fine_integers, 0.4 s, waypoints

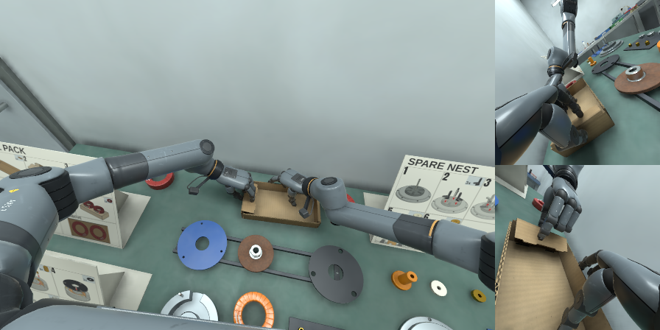R 558 -71 26, 18 18 -97, 66 70 25, 71, tips 16 -17 118, 28 96 126, 6 44 75, -13 40 67. L 501 53 53, -4 -31 -95, 3 95 -31, 12, tips 17 -27 123, 25 -66 126, 6 -44 75, -13 -41 67. Base. Head 6 52. Camera 122 9 718, 61 6 -79, 10 -99 0
55768,-7149,2626,11170,28010,3555,7064,1638,-1724,11820,2807,9616,12564,560,4364,7479,-1311,4024,6651,50062,5300,5264,-571,-30712,4832,1182,1668,-2672,12349,2525,-6640,12551,560,-4369,7481,-1313,-4058,6672,0,0,0,1033,9085

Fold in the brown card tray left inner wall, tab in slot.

55647,-7328,1811,11139,28026,3735,6850,1747,-1672,11948,2812,9325,12687,560,4369,7657,-1333,4039,6601,50188,5229,5094,-568,-30705,4799,1156,1678,-2660,12350,2512,-6574,12473,560,-4372,7416,-1318,-4057,6628,-2,0,0,1013,9064
